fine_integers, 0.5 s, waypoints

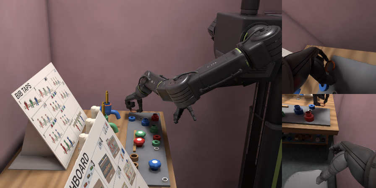R 207 -198 -25, -3 54 -84, 84 -44 -31, 81, tips 13 -10 103, 18 89 104, 3 90 105, -11 90 102, -24 88 86. L 461 -189 29, 0 0 -100, -77 64 0, 19, tips 13 -17 91, 14 -60 91, 5 -38 53, -9 -34 49, -18 -34 44. Camera 573 1100 570, -11 -94 -33, -99 10 3
20723,-19846,-2474,-22850,-12559,-3342,8060,1256,-1038,10328,1774,8900,10427,331,8963,10528,-1054,8991,10217,-2367,8785,8576,46064,-18858,2887,13302,-28452,2,1888,1331,-1745,9077,1430,-6001,9125,523,-3786,5303,-858,-3444,4869,-1790,-3440,4384

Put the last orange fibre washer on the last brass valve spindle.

20726,-19793,-2470,-22855,-12592,-3337,8060,1252,-1034,10329,1776,8898,10428,330,8961,10529,-1056,8989,10218,-2368,8783,8577,46434,-15351,4887,13321,-28471,-102,409,1338,-2047,8942,1459,-5545,8990,524,-3791,5289,-885,-3466,4864,-1748,-3448,4375
